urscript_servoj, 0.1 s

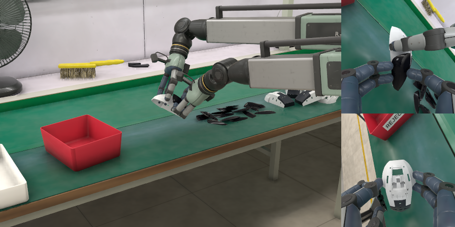R joints 26 85 268 38 -93 40, 705 -321 863, 15 60 -78, 44 -75 -49, 50, tips 0 -35 145, 12 33 146, -12 31 146. L joints -37 78 161 6 -25 123, 654 -300 857, 61 -52 -60, -20 -83 51, 21, tips 0 23 130, 12 -16 131, -12 -15 131. Torso joints 610. Camera 409 918 1306, 20 -91 -36, -98 -22 -1
servoj([0.4496, 1.4759, 0.268, 0.6574, -1.6199, 0.6961]) # right
rq_move(153) # right
set_thumb([0.000, -0.035, 0.145]) # right
set_index([0.012, 0.033, 0.146]) # right
set_middle([-0.012, 0.031, 0.146]) # right
servoj([-0.6478, 1.3679, 0.161, 0.0972, -0.4380, 2.1438]) # left
rq_move(212) # left
set_thumb([0.000, 0.023, 0.130]) # left
set_index([0.012, -0.016, 0.131]) # left
set_middle([-0.012, -0.015, 0.131]) # left
set_torso([0.610])

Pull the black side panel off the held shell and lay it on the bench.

servoj([0.4496, 1.4757, 0.268, 0.6566, -1.6167, 0.6923]) # right
rq_move(183) # right
set_thumb([0.000, -0.007, 0.137]) # right
set_index([0.012, 0.016, 0.143]) # right
set_middle([-0.012, 0.014, 0.141]) # right
servoj([-0.6475, 1.3741, 0.151, 0.0941, -0.4415, 2.1455]) # left
rq_move(242) # left
set_thumb([0.000, 0.020, 0.128]) # left
set_index([0.012, -0.013, 0.130]) # left
set_middle([-0.012, -0.013, 0.130]) # left
